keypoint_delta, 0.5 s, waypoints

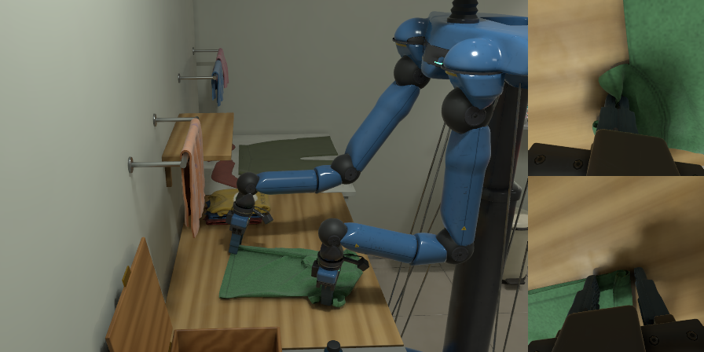R -102 883 1547, -21 98 -3, 16 6 98, 46. L 167 886 1254, -2 99 11, 31 -10 94, 4. Base. Camera 901, 0 38 92, 100 1 0

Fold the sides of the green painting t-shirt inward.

R501502504503500516498498486 L500502499498499496501499505 B500500500
